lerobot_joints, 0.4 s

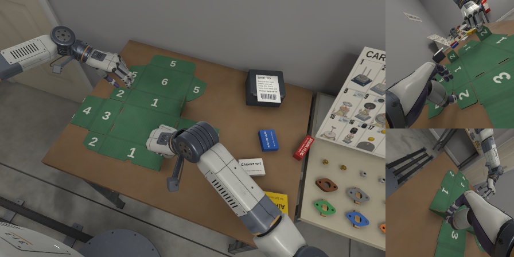R joints 49 53 -57 123 79 -64 -32, 431 -116 858, 18 0 -98, 3 100 0, 0, tips 14 38 124, 19 51 126, 7 52 124, -10 43 56, -22 42 51. L joints 68 37 -76 61 136 -62 -84, 631 136 843, 3 -41 -91, -8 91 -41, 43, tips 15 -18 125, 24 -76 126, 7 -75 125, -10 -40 66, -22 -39 59. Torso joints 632. Camera 189 -283 1513, 47 16 -87, 34 -94 1
{"right_j1.pos": 48.7, "right_j2.pos": 53.3, "right_j3.pos": -56.8, "right_j4.pos": 123.4, "right_j5.pos": 79.2, "right_j6.pos": -63.8, "right_j7.pos": -32.2, "right_grip.pos": 0, "right_thumb_x.pos": 13.6, "right_thumb_y.pos": 38.4, "right_thumb_z.pos": 123.6, "right_index_x.pos": 18.6, "right_index_y.pos": 50.9, "right_index_z.pos": 125.6, "right_middle_x.pos": 6.7, "right_middle_y.pos": 51.5, "right_middle_z.pos": 123.5, "right_ring_x.pos": -9.9, "right_ring_y.pos": 42.7, "right_ring_z.pos": 56.1, "right_little_x.pos": -21.8, "right_little_y.pos": 41.8, "right_little_z.pos": 50.6, "left_j1.pos": 67.7, "left_j2.pos": 37.4, "left_j3.pos": -76.2, "left_j4.pos": 61.2, "left_j5.pos": 136.4, "left_j6.pos": -61.7, "left_j7.pos": -83.7, "left_grip.pos": 45, "left_thumb_x.pos": 15.1, "left_thumb_y.pos": -18.0, "left_thumb_z.pos": 124.6, "left_index_x.pos": 23.6, "left_index_y.pos": -76.0, "left_index_z.pos": 125.6, "left_middle_x.pos": 6.9, "left_middle_y.pos": -75.5, "left_middle_z.pos": 125.3, "left_ring_x.pos": -10.0, "left_ring_y.pos": -39.9, "left_ring_z.pos": 66.5, "left_little_x.pos": -21.6, "left_little_y.pos": -39.2, "left_little_z.pos": 59.4, "t1.pos": 632.2}

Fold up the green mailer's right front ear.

{"right_j1.pos": 48.8, "right_j2.pos": 54.1, "right_j3.pos": -56.6, "right_j4.pos": 122.7, "right_j5.pos": 81.1, "right_j6.pos": -64.2, "right_j7.pos": -35.3, "right_grip.pos": 0, "right_thumb_x.pos": 16.7, "right_thumb_y.pos": 64.5, "right_thumb_z.pos": 111.7, "right_index_x.pos": 19.8, "right_index_y.pos": 37.0, "right_index_z.pos": 119.3, "right_middle_x.pos": 5.8, "right_middle_y.pos": 44.4, "right_middle_z.pos": 120.1, "right_ring_x.pos": -10.4, "right_ring_y.pos": 42.5, "right_ring_z.pos": 56.0, "right_little_x.pos": -21.1, "right_little_y.pos": 41.0, "right_little_z.pos": 51.0, "left_j1.pos": 67.8, "left_j2.pos": 37.5, "left_j3.pos": -76.3, "left_j4.pos": 61.5, "left_j5.pos": 136.2, "left_j6.pos": -61.5, "left_j7.pos": -83.5, "left_grip.pos": 45, "left_thumb_x.pos": 15.2, "left_thumb_y.pos": -17.7, "left_thumb_z.pos": 124.6, "left_index_x.pos": 23.6, "left_index_y.pos": -76.1, "left_index_z.pos": 125.6, "left_middle_x.pos": 6.0, "left_middle_y.pos": -76.0, "left_middle_z.pos": 125.5, "left_ring_x.pos": -10.1, "left_ring_y.pos": -39.8, "left_ring_z.pos": 66.5, "left_little_x.pos": -21.3, "left_little_y.pos": -39.3, "left_little_z.pos": 58.8, "t1.pos": 632.1}
